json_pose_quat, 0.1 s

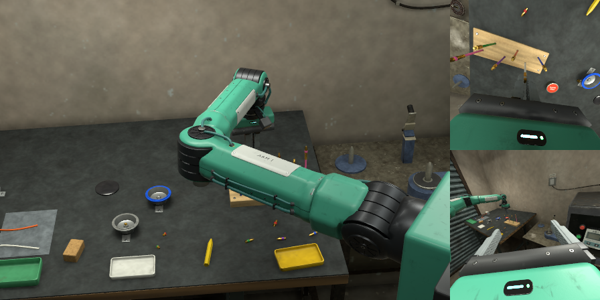R 467 -104 393, 29 96 -7, 96 -28 4, 110. L 451 752 142, 1 0 -100, -69 72 0, 7. Camera -932 -113 1280, 68 47 -57, 54 -84 -4
{"right": {"position": [0.467, -0.104, 0.393], "rotation": [0.396, -0.579, -0.449, -0.554], "gripper": 0.110}, "left": {"position": [0.451, 0.752, 0.142], "rotation": [0.005, -0.374, 0.927, 0.000], "gripper": 0.007}}

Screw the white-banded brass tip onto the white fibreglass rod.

{"right": {"position": [0.467, -0.105, 0.393], "rotation": [0.396, -0.578, -0.448, -0.554]}, "left": {"rotation": [0.003, -0.290, 0.957, -0.001], "gripper": 0.000}}
